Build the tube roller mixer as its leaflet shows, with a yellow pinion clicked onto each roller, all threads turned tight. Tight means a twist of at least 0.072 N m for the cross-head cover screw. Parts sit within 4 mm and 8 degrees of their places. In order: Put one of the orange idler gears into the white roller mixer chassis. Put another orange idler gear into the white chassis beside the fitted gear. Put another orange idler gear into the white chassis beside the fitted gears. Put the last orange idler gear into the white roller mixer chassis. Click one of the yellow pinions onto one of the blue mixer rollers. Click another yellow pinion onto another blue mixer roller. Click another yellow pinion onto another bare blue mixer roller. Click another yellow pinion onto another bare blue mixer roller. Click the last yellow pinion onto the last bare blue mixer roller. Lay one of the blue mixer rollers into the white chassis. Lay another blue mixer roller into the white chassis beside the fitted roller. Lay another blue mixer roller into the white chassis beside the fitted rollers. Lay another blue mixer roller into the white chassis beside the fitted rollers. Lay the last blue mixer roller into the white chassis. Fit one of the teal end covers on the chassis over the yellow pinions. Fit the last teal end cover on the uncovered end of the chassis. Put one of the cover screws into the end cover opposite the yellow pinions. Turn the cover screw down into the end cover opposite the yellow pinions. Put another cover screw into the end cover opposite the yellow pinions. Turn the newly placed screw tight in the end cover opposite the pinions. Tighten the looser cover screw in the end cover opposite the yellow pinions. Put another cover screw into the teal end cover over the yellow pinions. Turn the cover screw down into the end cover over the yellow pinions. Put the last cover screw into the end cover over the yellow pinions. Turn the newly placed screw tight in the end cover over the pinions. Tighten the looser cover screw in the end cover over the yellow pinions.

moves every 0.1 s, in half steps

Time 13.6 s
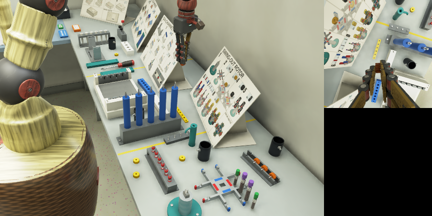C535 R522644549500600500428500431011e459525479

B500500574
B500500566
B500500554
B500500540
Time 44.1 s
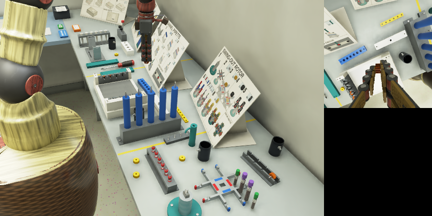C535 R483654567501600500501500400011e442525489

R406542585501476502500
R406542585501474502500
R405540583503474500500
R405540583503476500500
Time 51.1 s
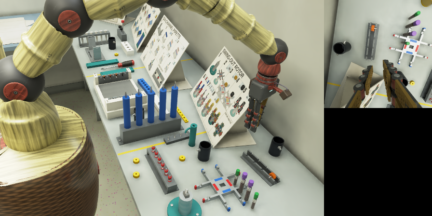C535 R589668465499600500421499438024e499546443

R588550415500522497500
R580562421500520497500
R562580440499516498500
R542590460499512498500
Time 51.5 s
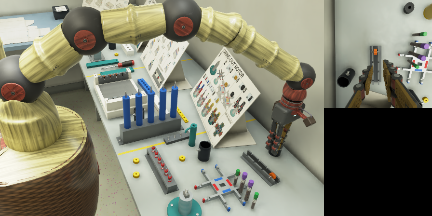C535 R605680449499600501413499450024e510565436

R521588481
R507572492499502496500
R498548501
R495528504
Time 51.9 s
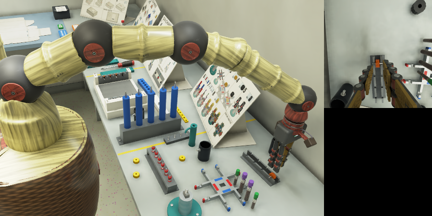C535 R608696446500600500412500452024e514578434

hold
R498502504
hold
hold
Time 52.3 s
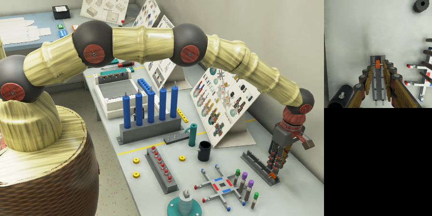C535 R608698446500600500412500452024e515579435

hold
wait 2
R494494502
hold
R495496504
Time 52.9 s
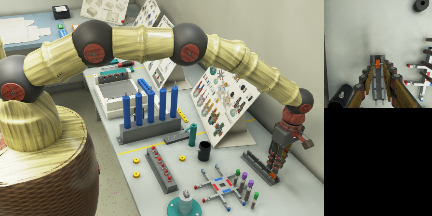C535 R608698446500600500412500452024e514578435

hold
hold
hold
R496508501
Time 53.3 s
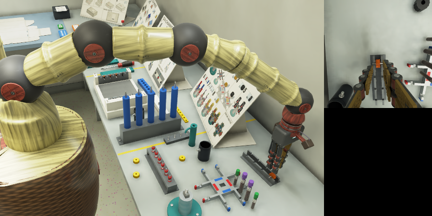C535 R608698447500600500412500452024e514579435

R496522501
R496538501
R497540500
R496534501
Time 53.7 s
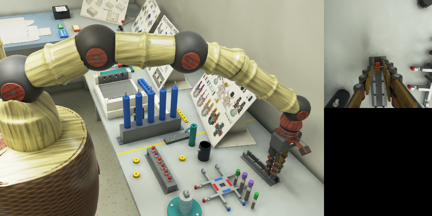C535 R608706447500600500412500452024e515584435

R497518500
hold
hold
R496496501
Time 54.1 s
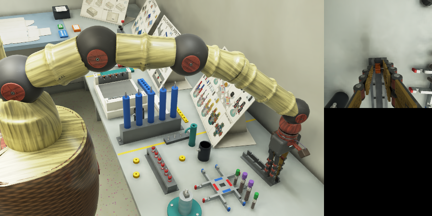C535 R608707447500600500412500452024e516586435

R496498501500502500484
hold
hold
hold
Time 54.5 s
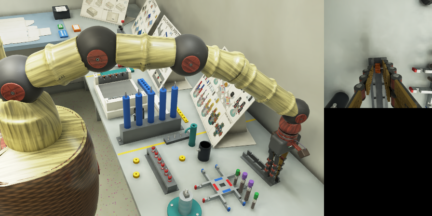C535 R608708447500600500412500453020e516586435

R497496500
hold
hold
hold
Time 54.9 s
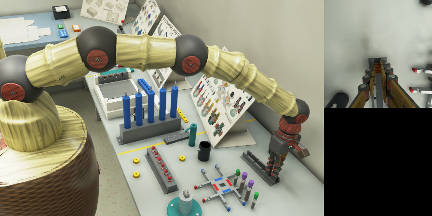C535 R608708447500600500412500453011e516586435

R497494502500500500497
R497496502500500500497
R496496501500500500497
hold
hold
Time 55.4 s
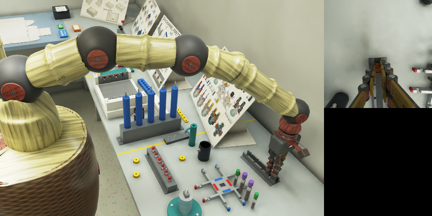C535 R608708447500600500412500453011e516586435

hold
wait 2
R498478501
R497458500
R498428501
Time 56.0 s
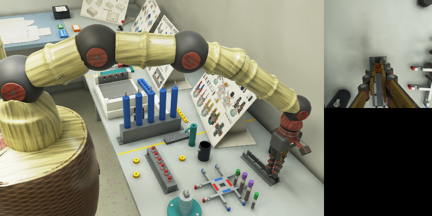C535 R608703447500600500412500453011e515584435

R494408499
R492382503500502500500
R483370508500506500500
R460374520500518500500
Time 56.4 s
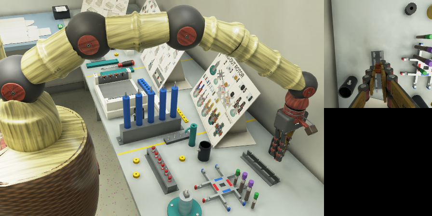C535 R606681448501600500410501455011e511568435

R432390532500534500500
R407414546500548503500
R392432553500556503500
R385448558500560503500
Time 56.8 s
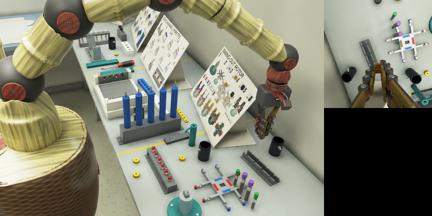C535 R588665457501600500401501487011e499545438

R384450559501562502500
R384452559501562502500
R381452558500562503500
R383452557500562503500
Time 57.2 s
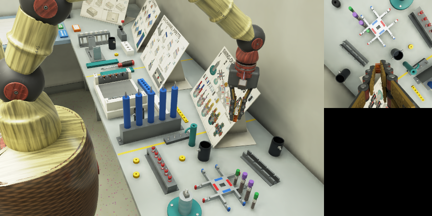C535 R566656469501600500404501529011e483528443

R383452557501562502500
R383452557501562502500
R384452556501562504500
R386452555501560504500
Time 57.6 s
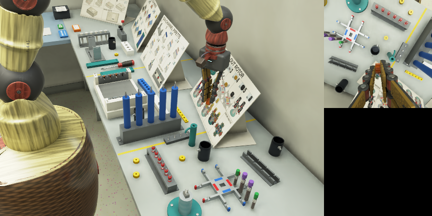C535 R543646480501600500424501565011e466516446

R392456553501558502500
R404460546501552502500
R416464539501546502500
R432470530501538504500
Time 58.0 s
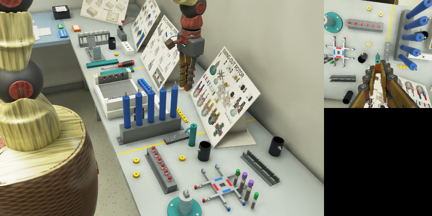C535 R524639490502600500451501587011e451508447

R447478523500530503500
R464486515501520502500
R477490510501512502500
R488492504
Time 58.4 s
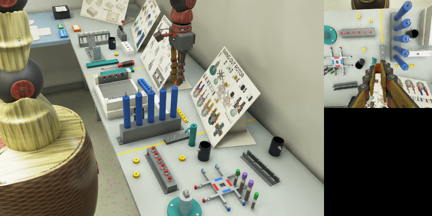C535 R518637493501600500462500593011e446506446

hold
hold
hold
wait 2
R500498493
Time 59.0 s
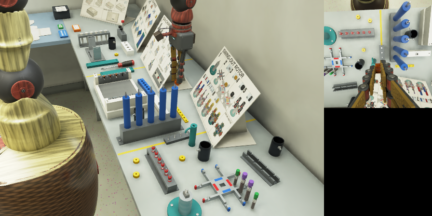C535 R518636493500600500462500593011e446506447

hold
hold
hold
hold
B500502500
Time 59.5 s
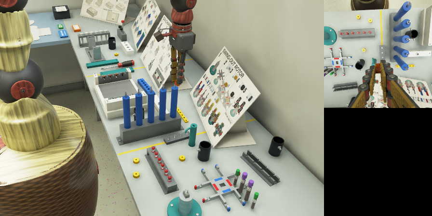C535 R518637493500600500462500593011e446506446

B499507500
B498513500
B497518500
B496524500
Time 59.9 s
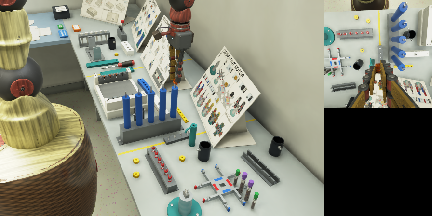C535 R516637496500600500462500593011e443506450

B495530500
B494536500
B494540500
B493545500
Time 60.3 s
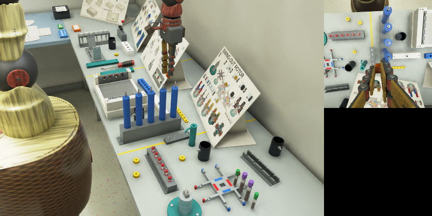C535 R509637508500600500462500593011e436506462

B493549500
B492553500
B491555501
B490558501
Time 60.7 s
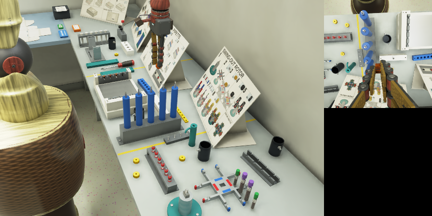C535 R498637526500600500462500593011e426506480

B490560500
R499496496 B491563500
B491563500
B490564500
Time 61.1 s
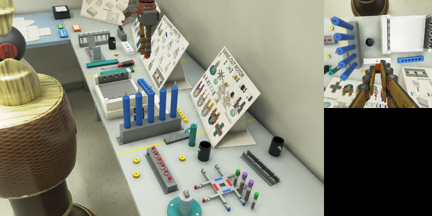C535 R486636548500600500462500593011e414506501

B490563500
B490563500
B490561500
B490560500
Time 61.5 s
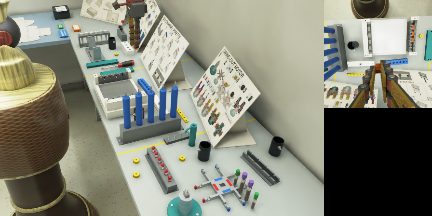C535 R473637570500600500462500593011e401506523

B491557500
B492554500
B493550500
B493547500
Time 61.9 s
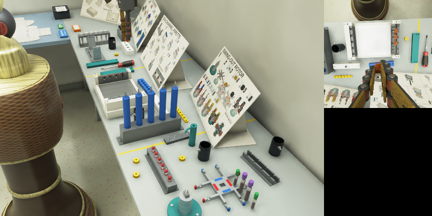C535 R463637587500600500462500593011e390506542

B493542500
B494537500
B495532500
B496527500
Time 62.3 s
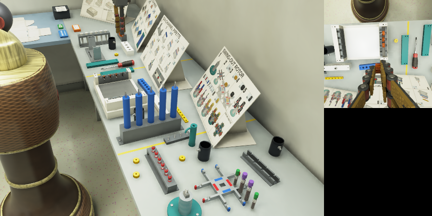C535 R454636602500600500462500593011e382506555

B497521500
B498515500
B498509500
hold
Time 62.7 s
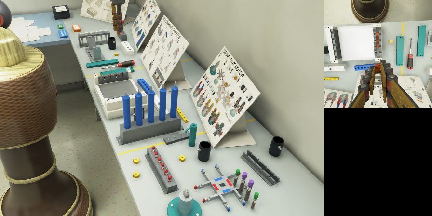C535 R451637608500600500462500593011e378506561

hold
hold
hold
hold
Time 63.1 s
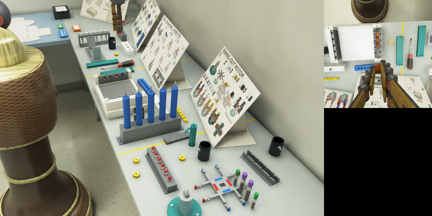C535 R450637608500600500462500593011e378506561

hold
hold
hold
R499512496
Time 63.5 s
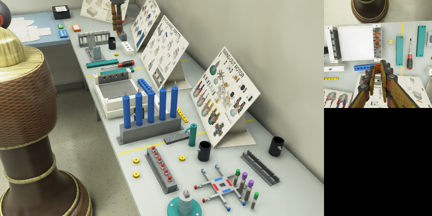C535 R450637608500600500462500593011e378506561

R499532496
R500566497
R500590497
R500610497
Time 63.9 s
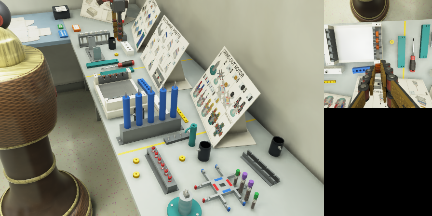C535 R451648608500600500462500593011e384510565

R499616496
R498610494
R498598494
R499578496
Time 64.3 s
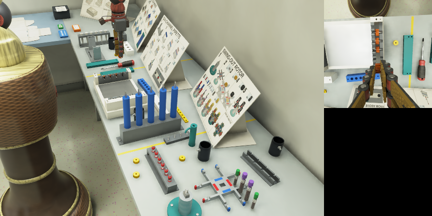C535 R451671608500600500462500593011e394520571

R499562496
R498540497
R498524497
R499508498
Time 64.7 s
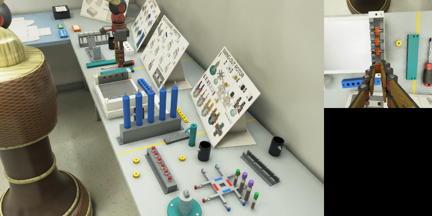C535 R451681608500600500462500593011e399526574

hold
hold
hold
R499512498
R499526498
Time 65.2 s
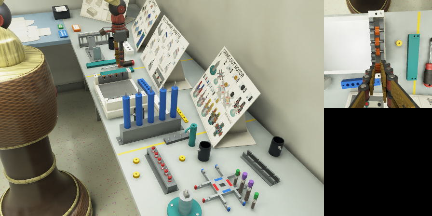C535 R451682608500600500462500593011e399527575

R497538500
R500536500
R498528497
R499518496502500499508
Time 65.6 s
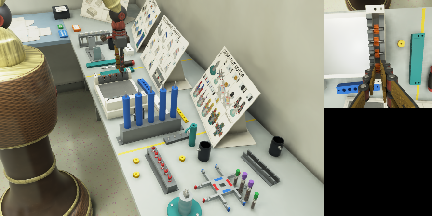C535 R451690608500600500462500593011e403532577

hold
hold
R499496498
hold
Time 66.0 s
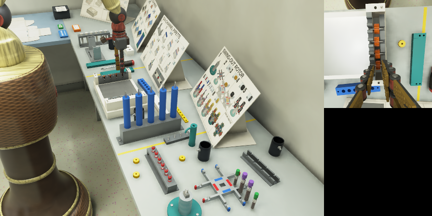C535 R451691608501600500462500593019e403533577

hold
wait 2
R499482498
R497462500
R497434510
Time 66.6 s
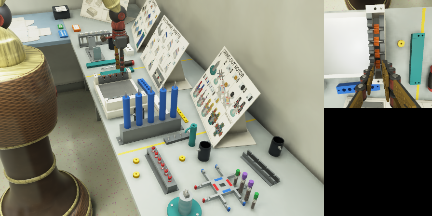C535 R451688608501600500462500593019e402531576

R492424526500500500516
R488436567
R479464601
R478488625
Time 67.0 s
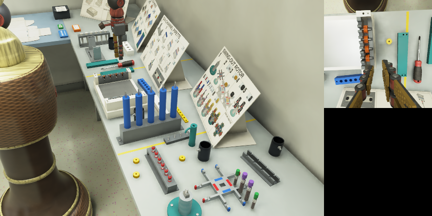C535 R448677620501600500462500593023e396525580

R476496629
R476496627
R474494623
R474494623
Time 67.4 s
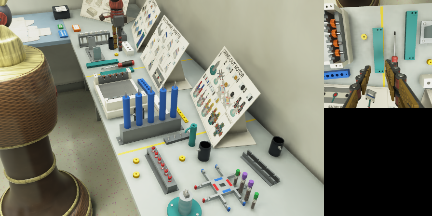C535 R444677646501600499462501593035e393531593

R475496625
R475498625
R475498625
R476496627
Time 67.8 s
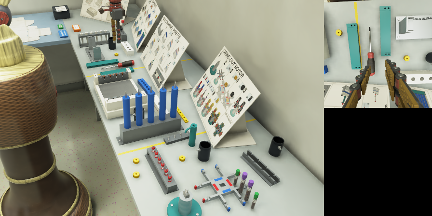C535 R439677671500600499462501593035e391539606

R476500624
R477518618
R479542607
R484568578
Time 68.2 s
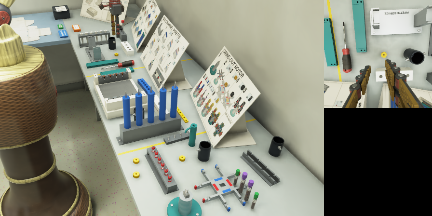C535 R435680696500600499462501593035e389553620

R490586546
R495584516
R500568503
R500544497
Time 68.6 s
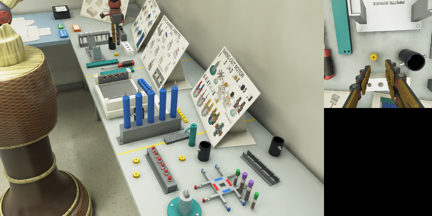C535 R433697703500600499462501593035e391567626

R499526496
R499510496
R499502496
hold
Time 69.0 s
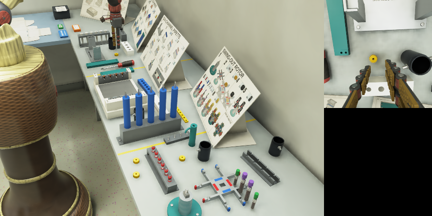C535 R434701703500600500462500593035e391569627

hold
R495510486
R489526476
R487546473
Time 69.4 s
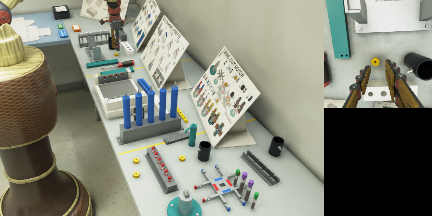C535 R432705700500600500462500593035e391570627

R490552480
R495544486
R497528492
R499510498
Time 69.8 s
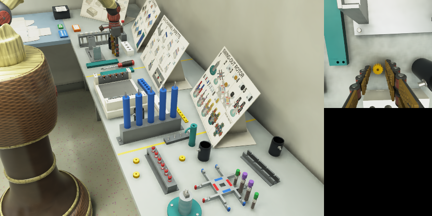C535 R432713698500600500462500593035e392574627

R498500497
hold
R499496496500500500465
hold
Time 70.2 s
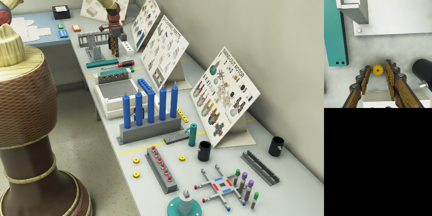C535 R431714698500600500462500593035e392575628

hold
hold
hold
hold
